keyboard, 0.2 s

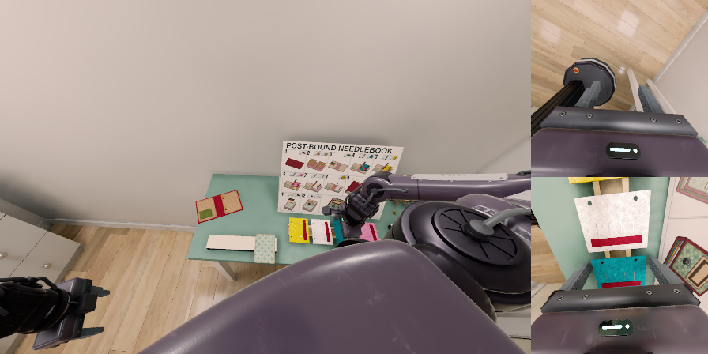R 285 663 257, 0 100 0, 7 0 100, 109. L -422 566 10, 0 100 0, -34 0 94, 70. Base. Head -29 52. Camera 1486, 0 79 62, 100 0 0

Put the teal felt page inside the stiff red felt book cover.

R> x17
